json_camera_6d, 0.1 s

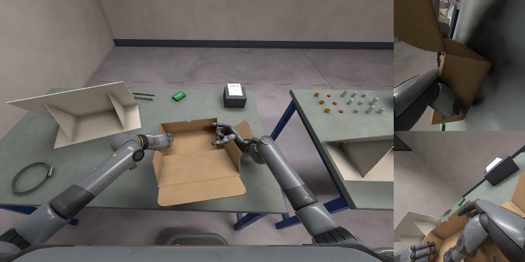R 79 15 729, -100 5 9, 2 -75 66, 60, tips 18 -6 123, 28 97 125, 6 44 75, -13 40 66. L -156 57 758, 1 1 100, -99 13 1, 15, tips 13 -27 124, 25 -59 123, 6 -58 123, -14 -59 121. Base. Head 0 52. Camera 660, 0 -62 -79
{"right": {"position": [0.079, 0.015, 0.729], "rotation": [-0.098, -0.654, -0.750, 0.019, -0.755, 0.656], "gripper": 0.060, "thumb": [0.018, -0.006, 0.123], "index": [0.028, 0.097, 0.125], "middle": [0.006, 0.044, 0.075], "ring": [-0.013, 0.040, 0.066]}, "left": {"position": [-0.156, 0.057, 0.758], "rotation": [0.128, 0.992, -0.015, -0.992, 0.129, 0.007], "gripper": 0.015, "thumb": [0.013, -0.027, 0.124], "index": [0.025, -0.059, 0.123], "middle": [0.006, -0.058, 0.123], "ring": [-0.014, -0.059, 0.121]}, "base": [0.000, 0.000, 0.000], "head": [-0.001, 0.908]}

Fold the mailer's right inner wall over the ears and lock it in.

{"right": {"position": [0.079, 0.023, 0.740], "rotation": [-0.084, -0.647, -0.758, 0.018, -0.761, 0.648], "gripper": 0.059, "thumb": [0.006, -0.006, 0.121], "index": [0.028, 0.096, 0.125], "middle": [0.006, 0.043, 0.075], "ring": [-0.013, 0.040, 0.066]}, "left": {"position": [-0.154, 0.068, 0.772], "rotation": [0.111, 0.994, 0.002, -0.992, 0.110, 0.057], "gripper": 0.000, "thumb": [0.021, -0.071, 0.104], "index": [0.024, -0.044, 0.117], "middle": [0.006, -0.052, 0.120], "ring": [-0.014, -0.059, 0.121]}, "base": [0.000, 0.000, 0.000], "head": [-0.001, 0.908]}
